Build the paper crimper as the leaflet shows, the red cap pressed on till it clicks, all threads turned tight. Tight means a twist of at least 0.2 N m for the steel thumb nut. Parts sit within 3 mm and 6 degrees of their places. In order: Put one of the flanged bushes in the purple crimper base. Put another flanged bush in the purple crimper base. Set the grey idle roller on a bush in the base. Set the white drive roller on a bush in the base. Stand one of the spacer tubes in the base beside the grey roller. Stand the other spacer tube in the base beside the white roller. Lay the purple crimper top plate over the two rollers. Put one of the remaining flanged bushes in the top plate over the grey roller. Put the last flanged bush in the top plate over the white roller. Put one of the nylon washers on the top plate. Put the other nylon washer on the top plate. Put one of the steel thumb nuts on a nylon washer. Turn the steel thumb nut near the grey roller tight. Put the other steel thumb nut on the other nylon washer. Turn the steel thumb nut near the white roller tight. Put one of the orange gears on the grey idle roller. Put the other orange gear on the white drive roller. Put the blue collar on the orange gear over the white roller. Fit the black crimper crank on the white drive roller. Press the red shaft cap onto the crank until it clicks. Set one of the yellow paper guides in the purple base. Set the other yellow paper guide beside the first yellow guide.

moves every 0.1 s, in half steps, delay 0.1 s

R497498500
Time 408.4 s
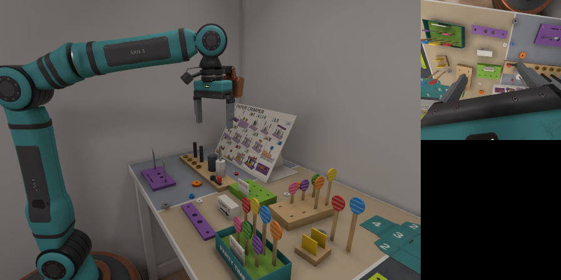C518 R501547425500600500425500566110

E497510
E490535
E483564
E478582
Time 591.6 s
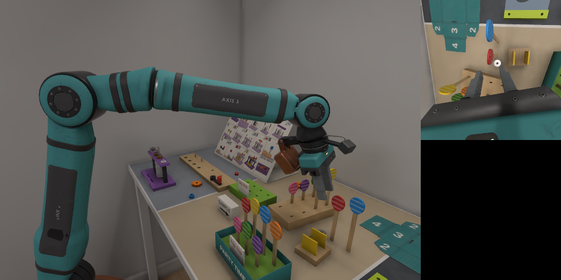C518 R575589390528596491432513428037

R497578500
R496580499
R497580500
R497578500
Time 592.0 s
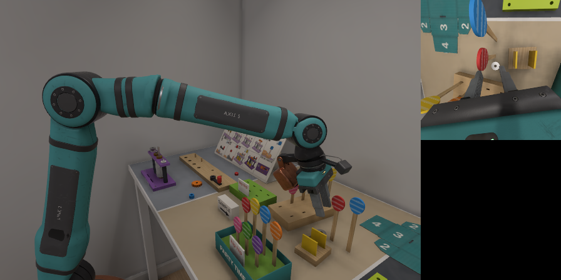C518 R575604390528596491431513429037

R497572500
R497562500
R497548500
R497532500
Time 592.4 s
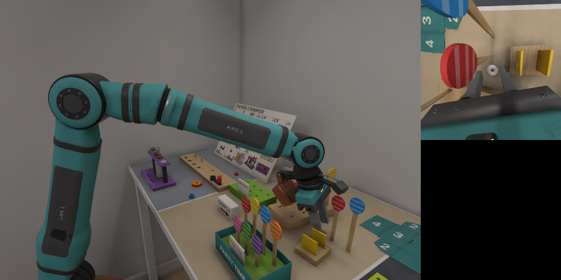C518 R575616390528596491431513429037

hold
R497506500
hold
R497498500500500500481
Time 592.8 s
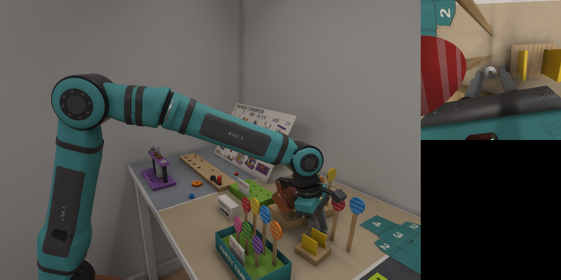C518 R575620390528596491431513429037

hold
hold
hold
hold
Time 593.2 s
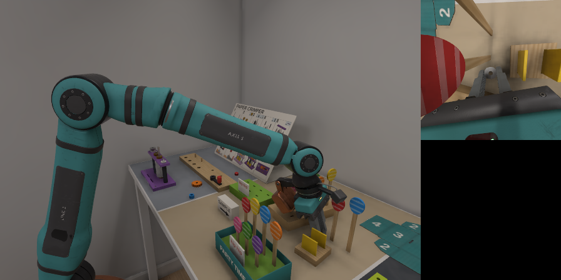C518 R574620390528596491431513429024

R499496499499500499493
R499496499499500499504
hold
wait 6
R499482501
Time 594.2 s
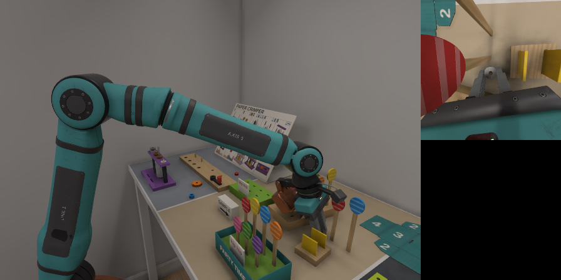C518 R575620390528595490431513429024

R497464500
R496438501
R491420503
R487406507501498499500
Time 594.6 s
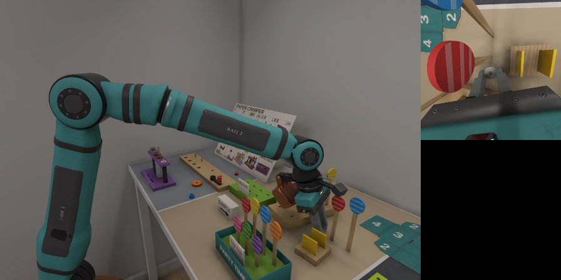C518 R574614390528595490431513429024

R481402512500496500500
R473404518500492500500
R464408523500488500500
R454414529500484500500
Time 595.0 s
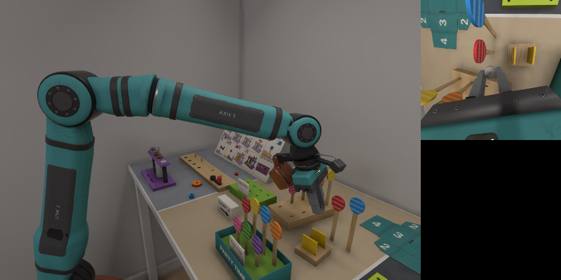C518 R571597393529595491434513426024

R446422535500482500500
R437428540500480500500
R430434546500480500500
R419440552500478500500
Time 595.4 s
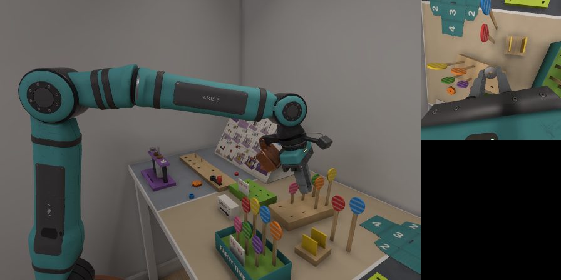C518 R563586398529595494441513420024

R409446558500474500500
R399454565501470502500
R393460571501468502500
R386468575501466502500
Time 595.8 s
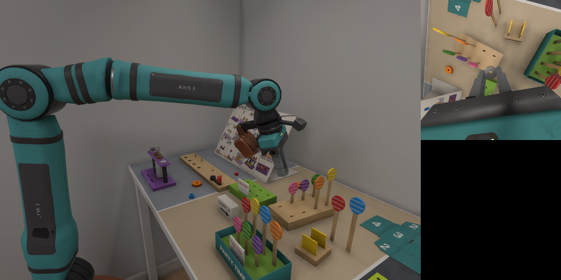C518 R548578408530595498454513412024

R382474577502464499500
R380480579502464499500
R379486580500462500500
R377492581501462502500
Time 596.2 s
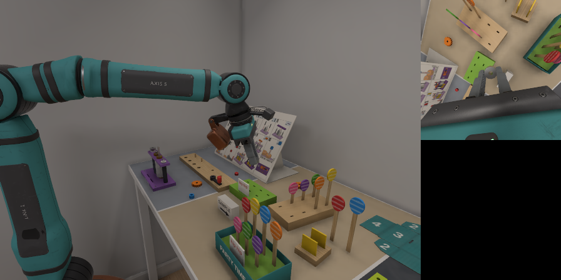C518 R529574421530595504472513405024

R376494580501460502500
R376496581500460502500
R377496581502460500500
R377498581502462500500
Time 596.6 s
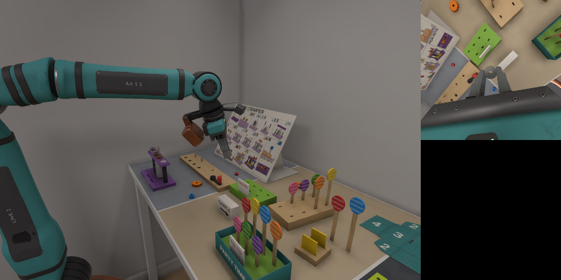C518 R510573434528595510494513401024

R377498580502462500500
R376498579500462502500
R376498579500462502500
R375498581500464502500
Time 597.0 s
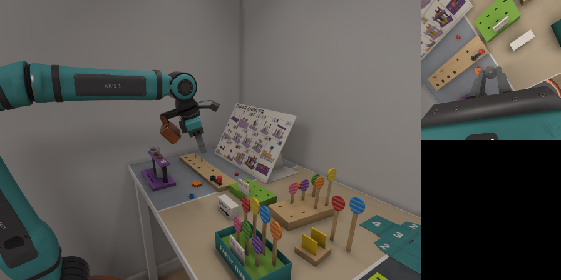C518 R487574449525595517518512402024

R375498581502466500500
R376500580502468500500
R378502577502470501500
R385512573501472503500
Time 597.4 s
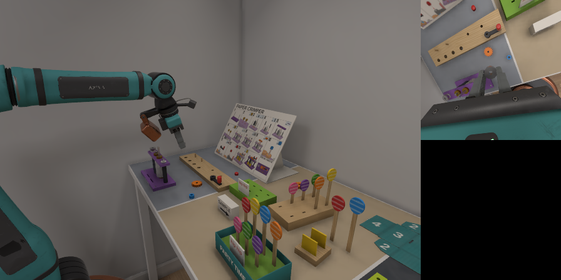C518 R469574460522595520534512407024

R395524567501476503500
R416540553501480503500
R439552540502486501500
R463550524
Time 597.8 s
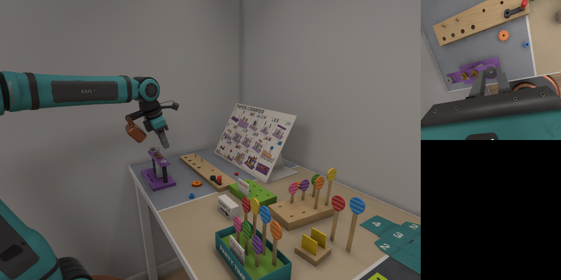C518 R453578471519596523546512412024

R480540512
R491524504500498500500
hold
R499504497
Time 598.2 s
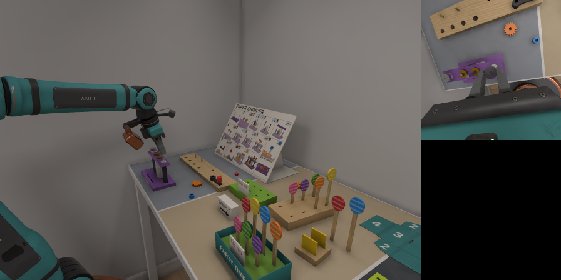C518 R450585473518595524548513413024

hold
R499500497
hold
hold
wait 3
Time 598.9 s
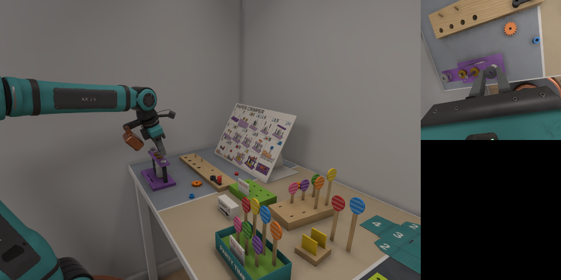C518 R450585473518595524548513413024

hold
R499498497
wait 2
R499504497488500500500
R499510497479500500500
R501516498470500500500
R501520498470500500500
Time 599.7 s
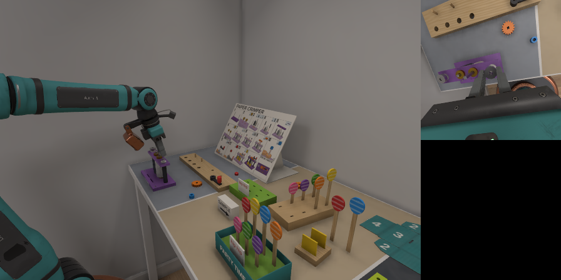C518 R450587473518597515548505412024

R499520497
R499520497
R497516496
R499514497
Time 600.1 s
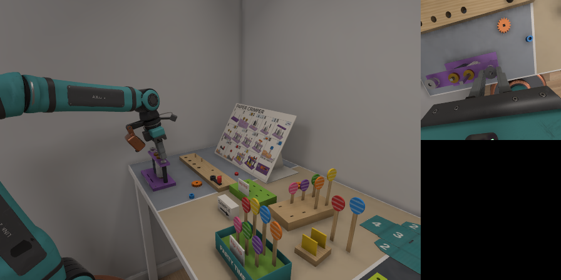C518 R450590473518598507548498412024

hold
hold
R499500497498500499500
hold
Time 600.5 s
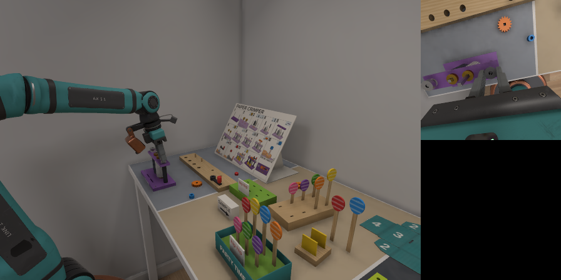C518 R450592473518598507548497412024

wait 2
R501500498496500507510
R501500498495500513500
R501500498492500518500
R500498500494500519500
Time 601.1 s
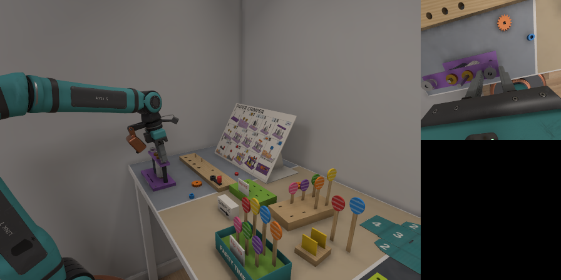C518 R450592473512599505548498412034

R500496500493500521500
R500496500494502519500
R500498500494500515500
hold
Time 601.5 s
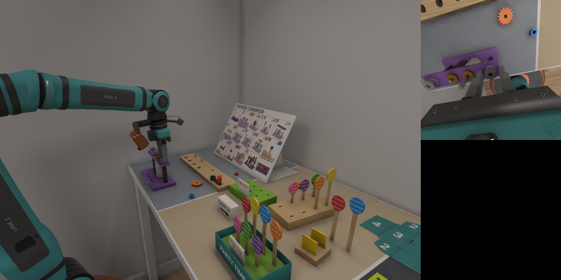C518 R450592473501600501548500412034

hold
hold
hold
R498500499500526500484
R498500499500554500500
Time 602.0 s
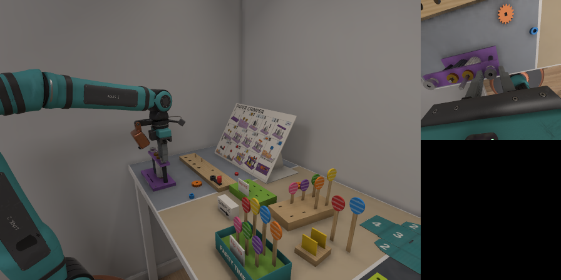C518 R450592473500600500548500412034

R499498497500590500500
R499498497500616500500
R499498498500634500500
R498498498500642500493
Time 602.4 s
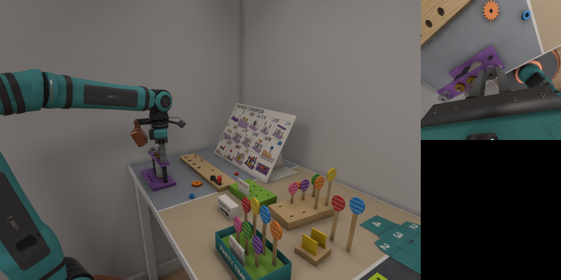C518 R450592473500600500499500400024

R500498498500644500504
R499498498500644500500
R499498498500644500500
R499498499500644500500
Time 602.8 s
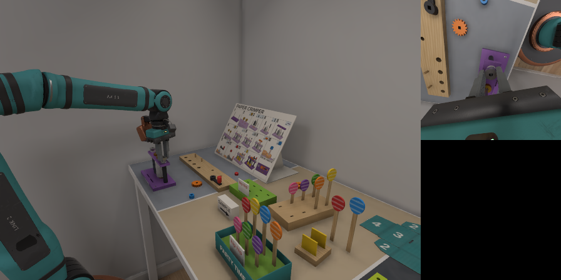C518 R450592473500600500427500432024

R498498499500644500500
R500498500500644500500
R500498500500644500500
R500498500500644500500
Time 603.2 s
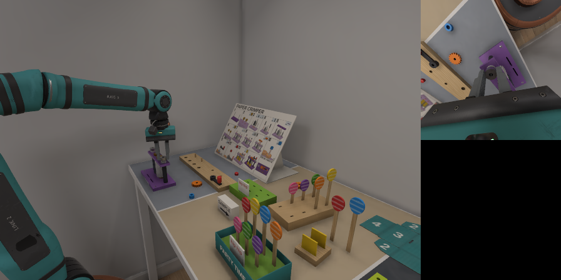C518 R450592473500600500400500497024

R500498500500646500500
R502498499500646500500
R502498499500646500500
R501498499500644500500
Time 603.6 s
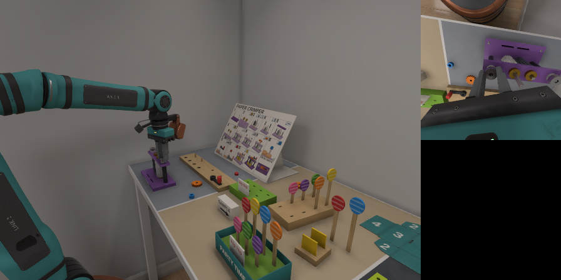C518 R450592473500600500430500572024

R501498498501644498500
R503498499501644498500
R502498498500638500500
R502498498500612500500
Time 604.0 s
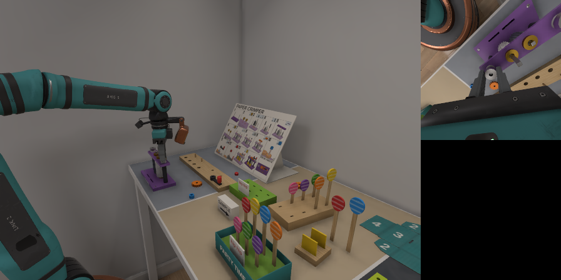C518 R450592473500600500515500599024

R501498498500582498500
R503498497499560498500
R502498496499550498500
R502498496500548500500
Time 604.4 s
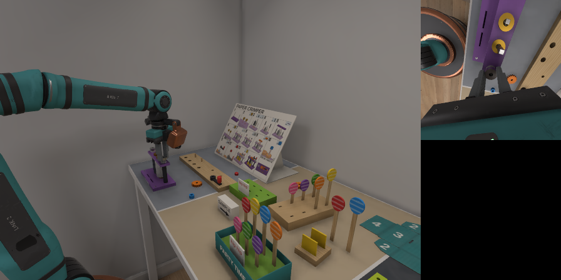C518 R450592473500600501557500582024

R502498496499550498500
R502498496499572499500
R501498496499602499500
R501498496500626500500
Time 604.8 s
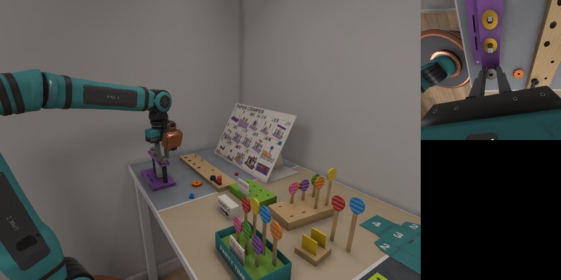C518 R450592473500600500583500556024

R502498497500638500500
R501498496500624500500
R500498496498596500500
R500498496498562500500
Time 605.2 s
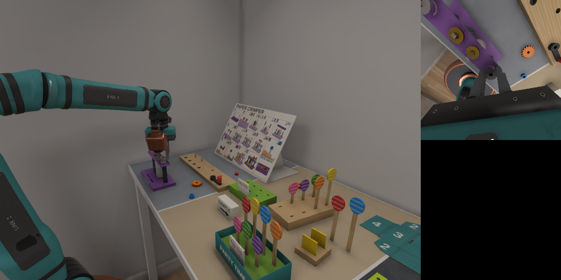C518 R450592473500600501599500487024

hold
hold
hold
hold
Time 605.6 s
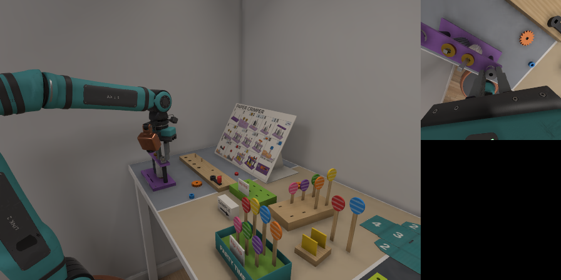C518 R450592473500600500594500467024

R499498498500500500500
hold
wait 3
R499498496500474500510
R501498496500446500500
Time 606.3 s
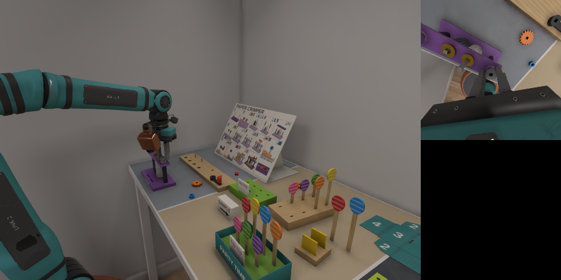C518 R450592473500600500595500469028

R499498496500410500500
R500498498500382500500
R498498498500364500500
R500498498500356498500
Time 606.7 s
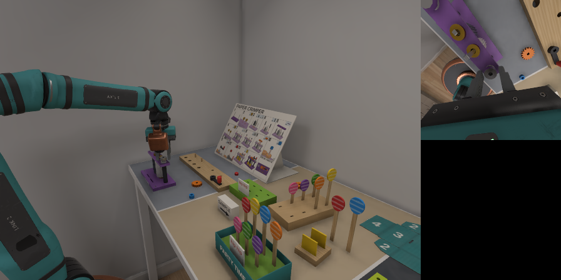C518 R450592473500600500596500528034

R499498498501354498500
R498498499501354498500
R498498499500354500500
R499498498500354500500
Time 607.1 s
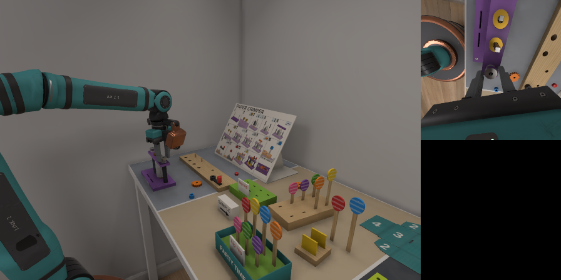C518 R450592473500600500553500585034

R499498498500354500500
R500498498500354500500
R498498498500354500500
R498498500500354500500
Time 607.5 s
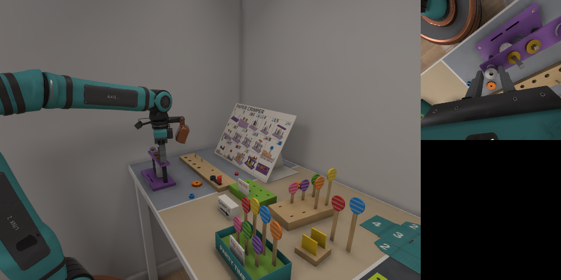C518 R450592473500600500463500593034

R498498499502354501500
R500498500503354499500
R500498497501354499500
R499498498500354500500
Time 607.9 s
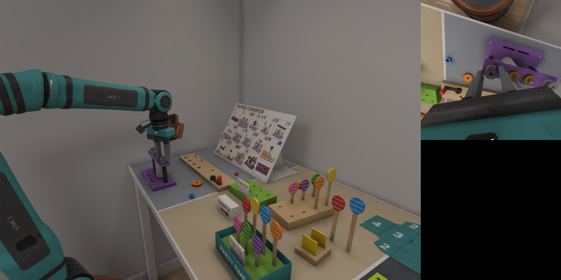C518 R450592473500600500411500545034

R499498498500354500500
R500498498500354500500
R500498498500354500500
R499498498500354500500
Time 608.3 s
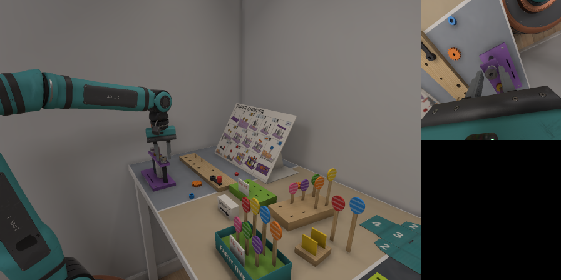C518 R450592473500600500407500464034

R498498499500354500500
R498498499500354500500
R499498498500354500500
R499498498500358500500
